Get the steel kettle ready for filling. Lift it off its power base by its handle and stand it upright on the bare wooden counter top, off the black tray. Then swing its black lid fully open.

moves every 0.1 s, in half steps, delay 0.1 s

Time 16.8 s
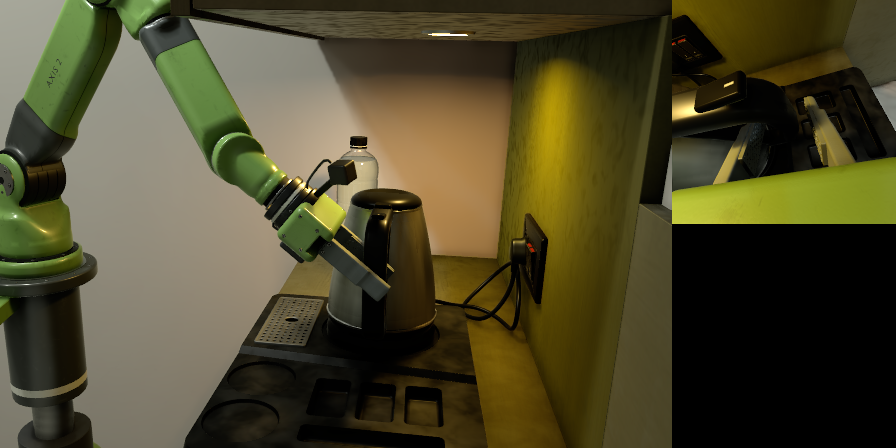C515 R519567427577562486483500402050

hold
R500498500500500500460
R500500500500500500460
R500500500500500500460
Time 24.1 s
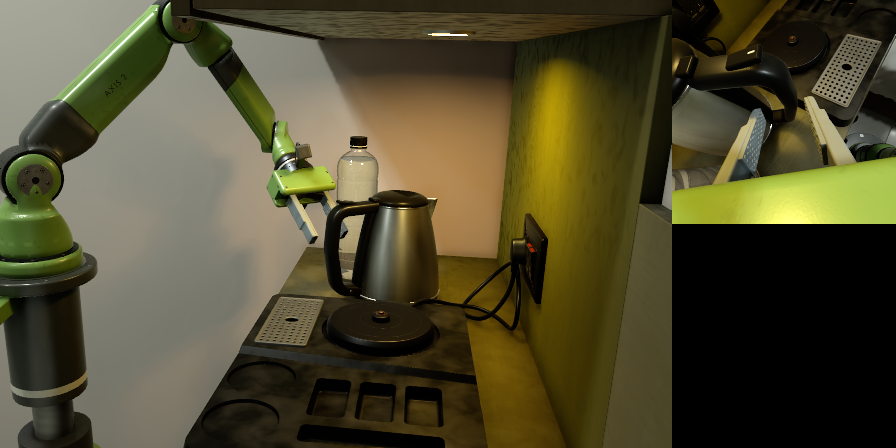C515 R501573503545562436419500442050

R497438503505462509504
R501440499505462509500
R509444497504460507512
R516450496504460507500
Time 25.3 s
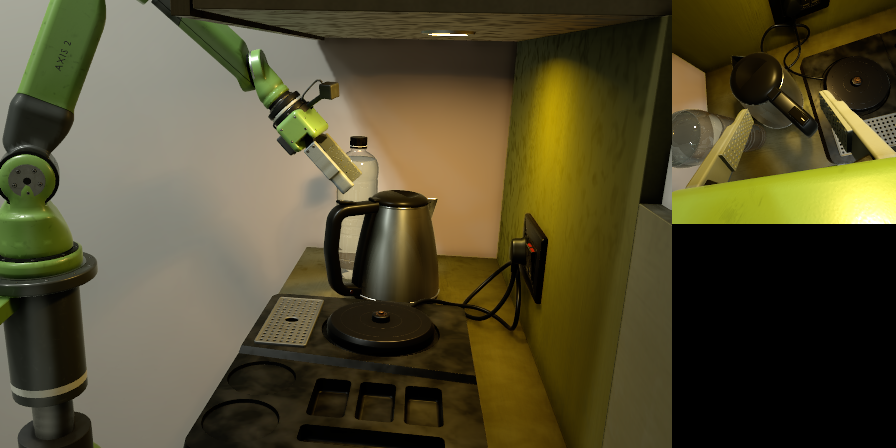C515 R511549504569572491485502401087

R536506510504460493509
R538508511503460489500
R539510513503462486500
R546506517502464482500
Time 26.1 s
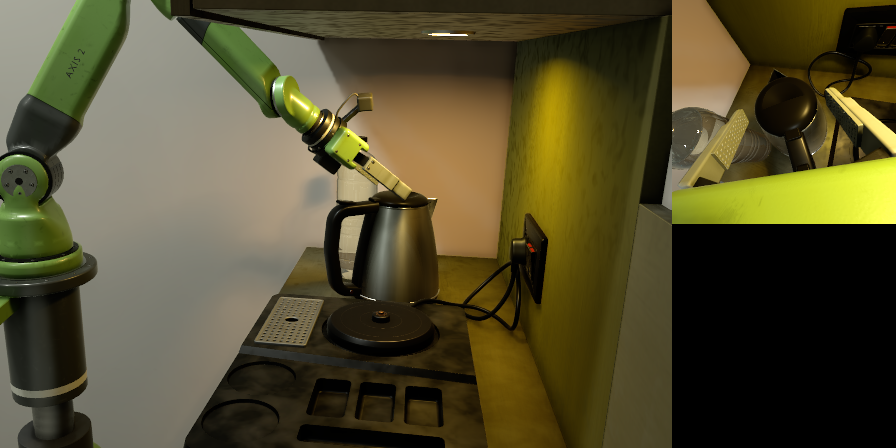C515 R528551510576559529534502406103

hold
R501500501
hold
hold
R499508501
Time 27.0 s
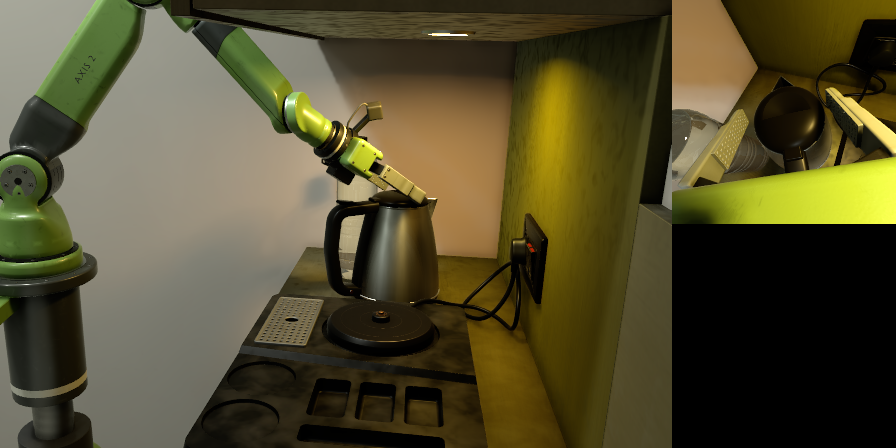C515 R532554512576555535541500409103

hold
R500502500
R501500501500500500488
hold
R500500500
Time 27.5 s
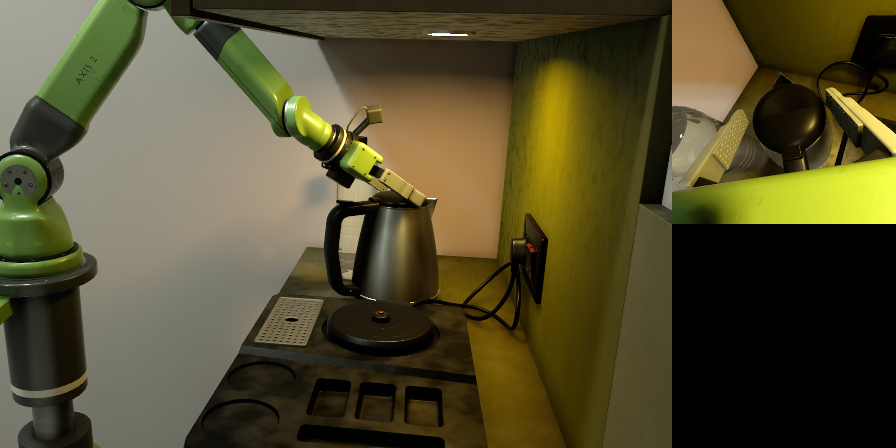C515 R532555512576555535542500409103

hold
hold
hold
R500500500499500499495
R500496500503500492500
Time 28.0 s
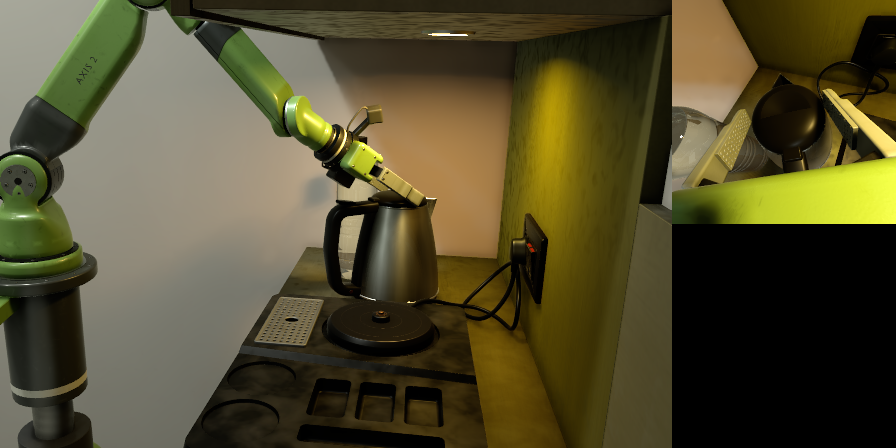C515 R532555513576555535542501409096

R499494499506500483500
R499490499506500483500
R499488499
hold
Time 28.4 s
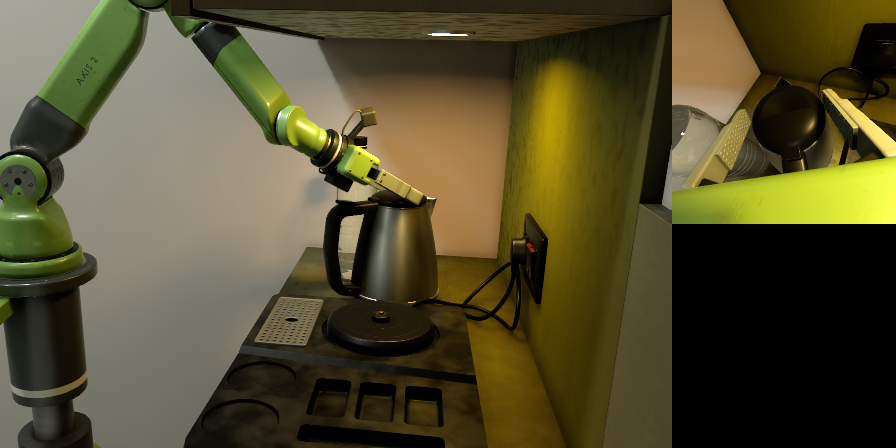C515 R531554512580548537542500409096

hold
hold
R499488501498500504500
R496478498496500507500
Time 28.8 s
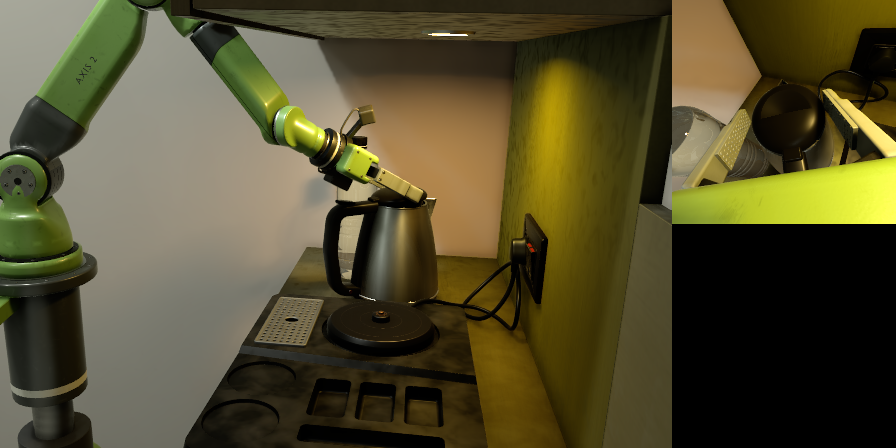C515 R531553512580547537542500409095

R492472497495500510500
R490472495495500510500
R488472492500500503500
R483472491503500492500
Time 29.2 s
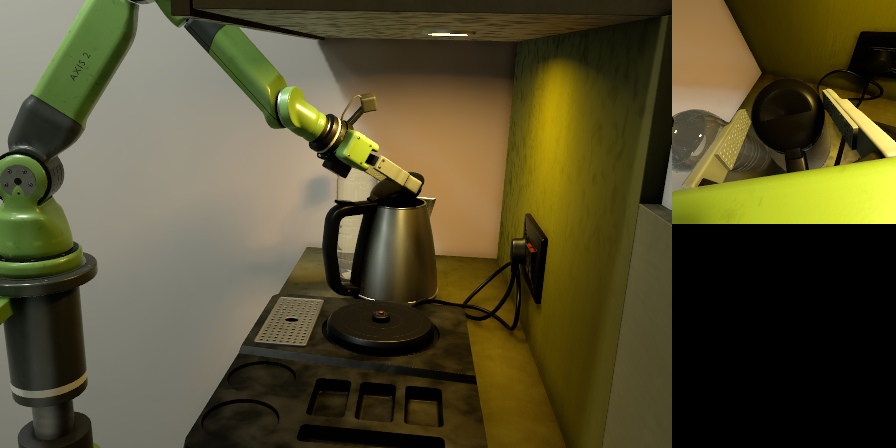C515 R530549512577553536542500409096

R481476491509500481500
R481480491512500472500
R482484492515500467500
R483488491518500464500
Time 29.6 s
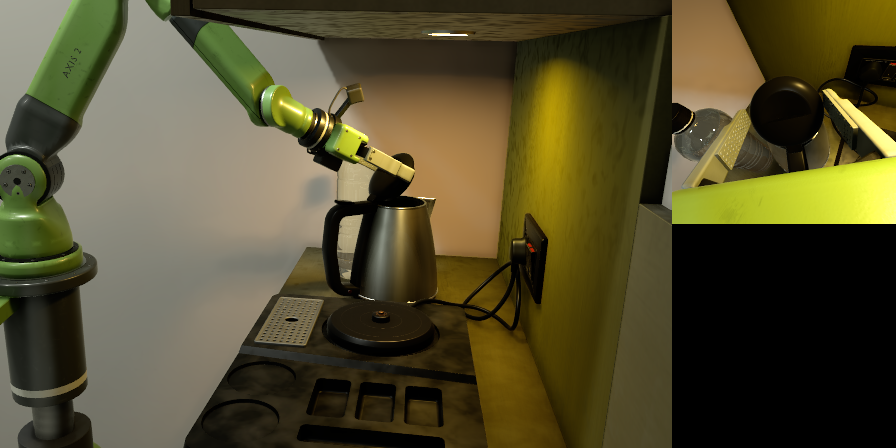C515 R527544510582542538542500409095

R483490491518500464500
R483492491520500462500
R482494492520500462500
R482496492518500464500
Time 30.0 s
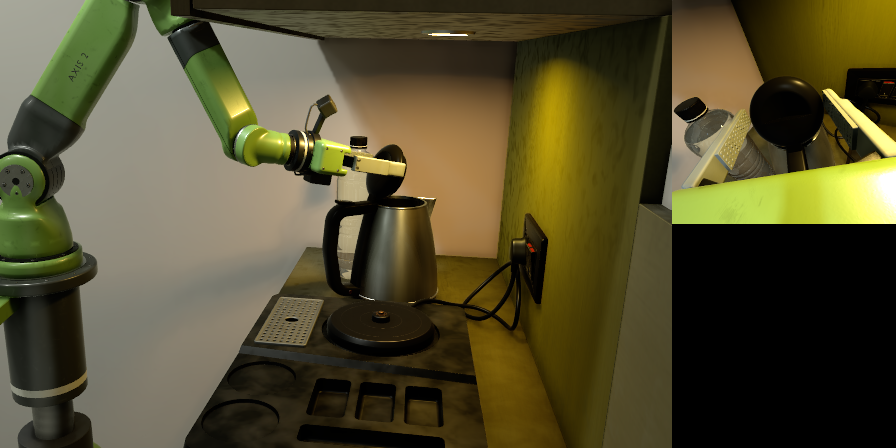C515 R523542509590515542542499409095

R485498492517500468500
R486498494514500474500
R490500495511500479500
R493502498508500485500
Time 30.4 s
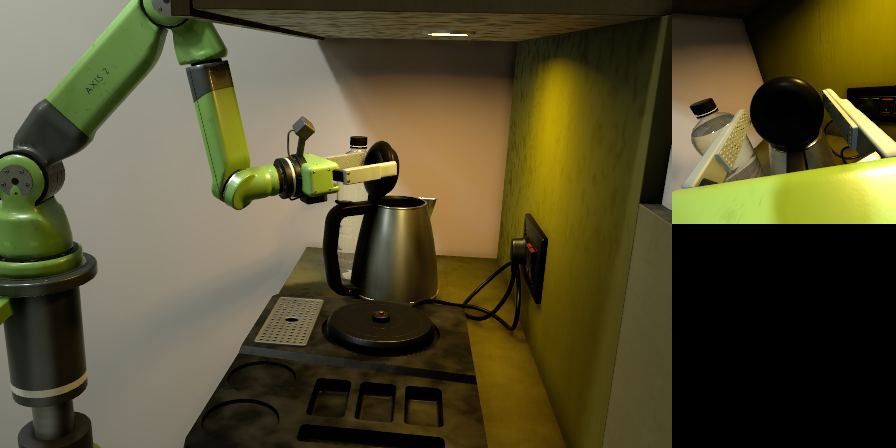C515 R520541507590489542542499409095

R497502500
hold
R501502501501498501500
hold
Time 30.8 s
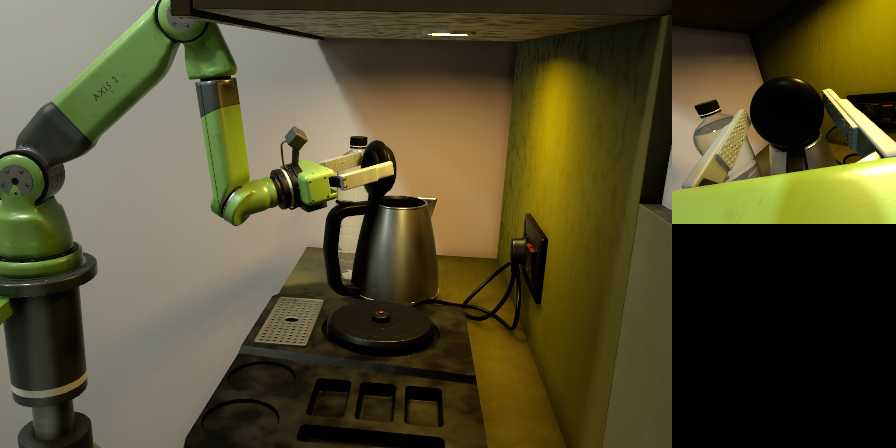C515 R519540506589481541542499409095

hold
hold
R500502503501500501510
hold
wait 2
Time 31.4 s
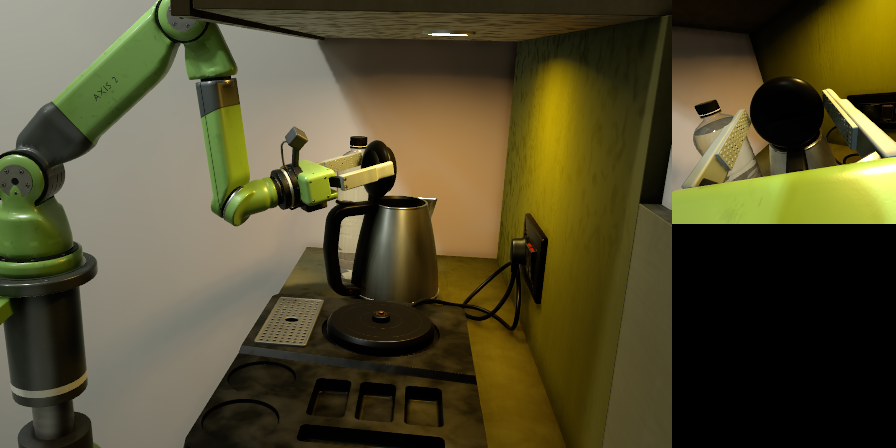C515 R519540506589481541542499409095

hold
hold
hold
R500500500
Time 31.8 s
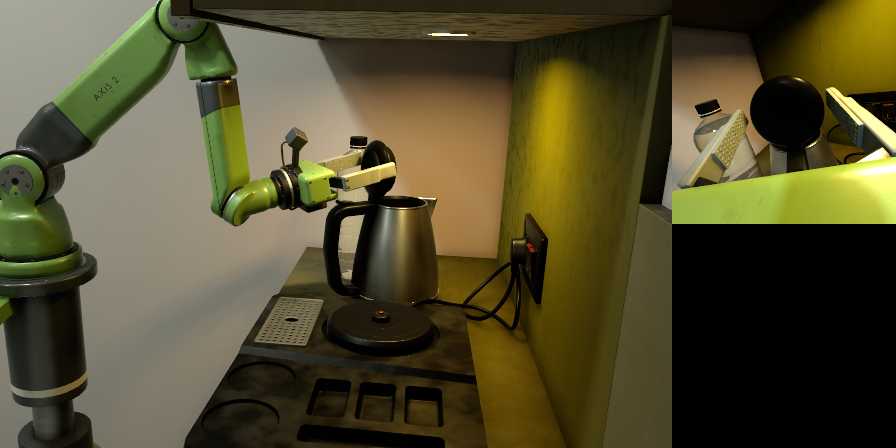C515 R519541507589481541542500409104

R490498495
R471496486
R461494479497498506500
R463496477492496515500
R472500479488496525500
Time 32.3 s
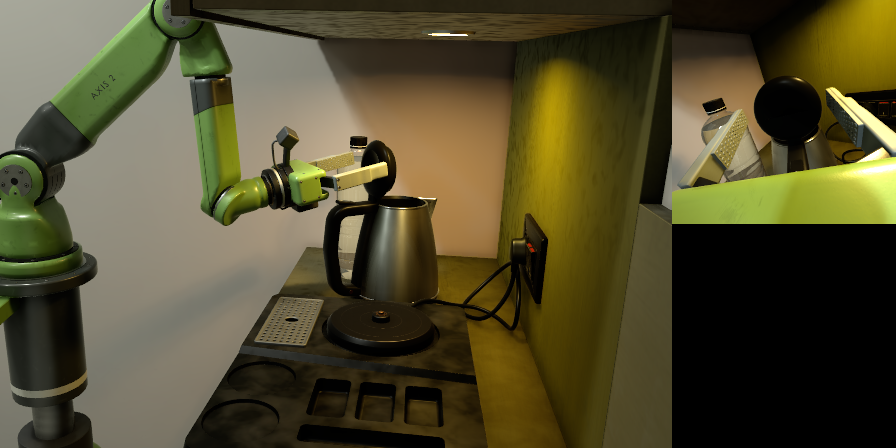C515 R515540504589482542542500409104

R479504481486496529500
R484506482486498532500
R482506484485498533500
R478506485485498533500
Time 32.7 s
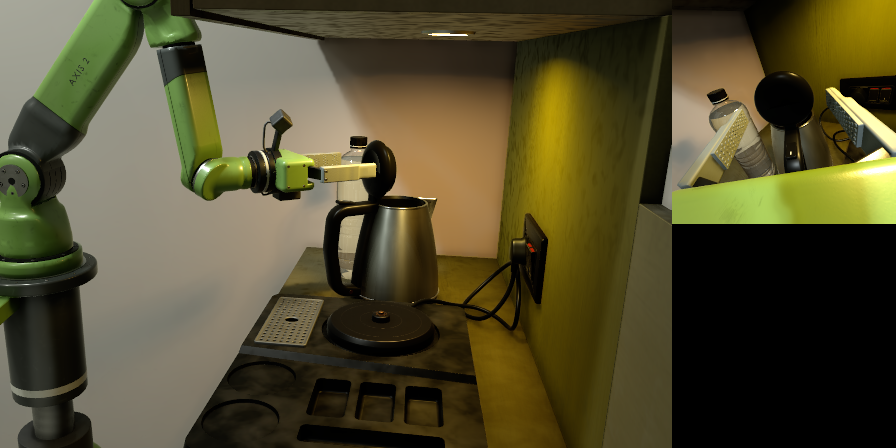C515 R510541501589502545545500411104

R472506485485498533500
R466508488483500535500
R459508486482502536500
R454510489480504538500
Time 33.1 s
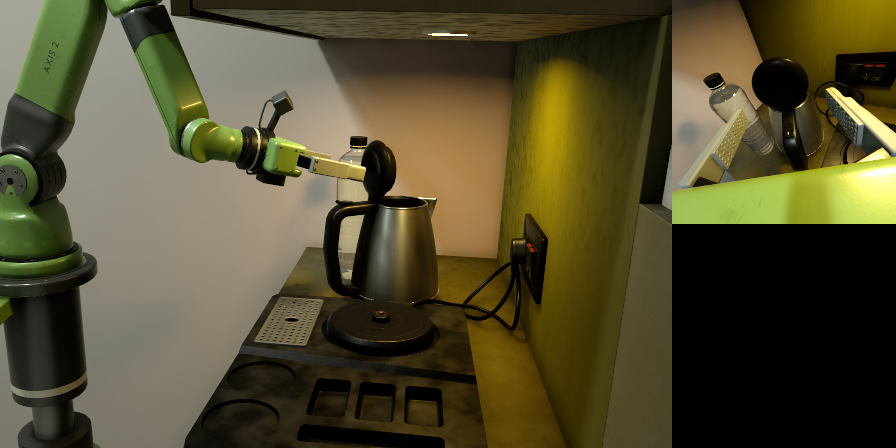C515 R505542498586526544545501411104

R451514488480504535500
R459512492484504526500
hold
R493504498497502506500
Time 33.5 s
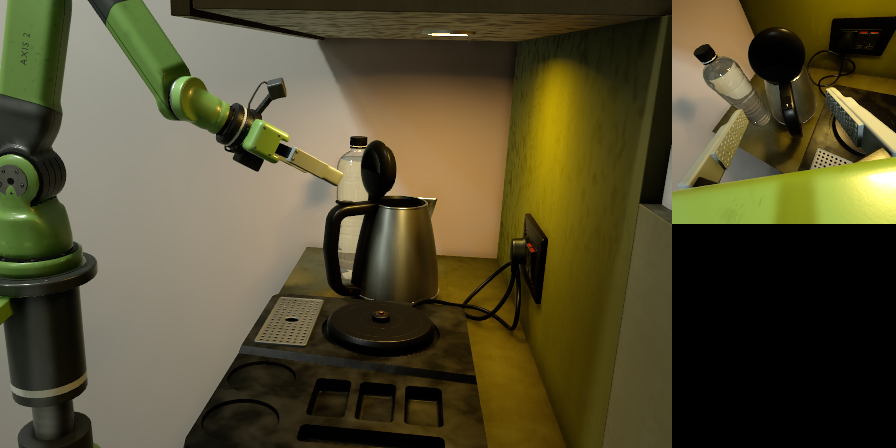C515 R496543496579549537543500410104

hold
hold
hold
hold
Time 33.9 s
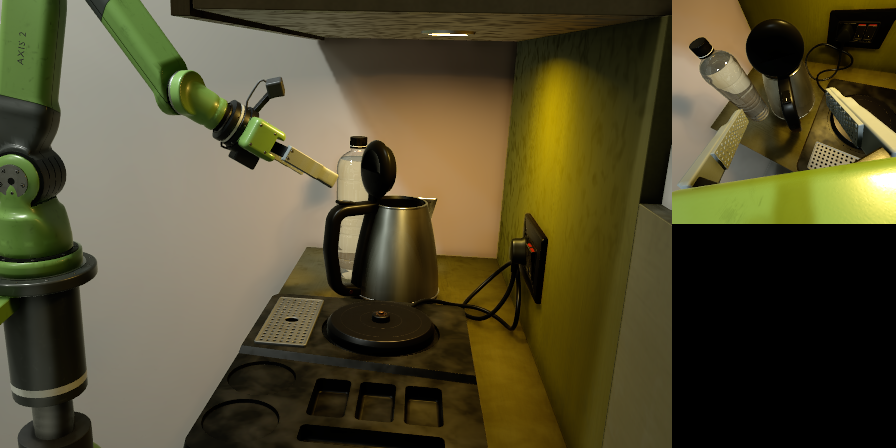C515 R495544495578552536542500409104

hold
hold
hold
hold
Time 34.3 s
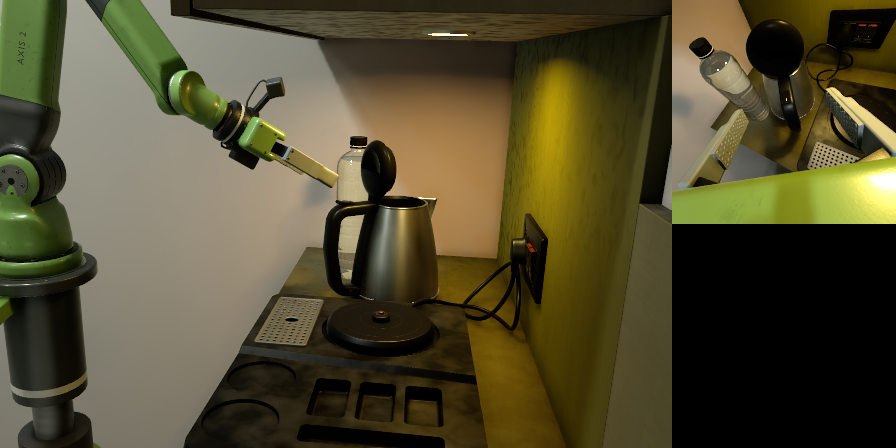C515 R495544495578552536542500409104

hold
hold
hold
hold
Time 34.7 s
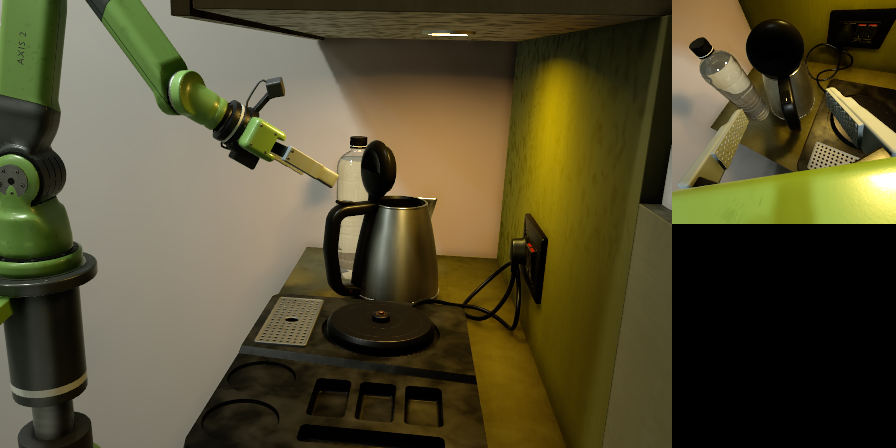C515 R495544495578552536542500409104

done
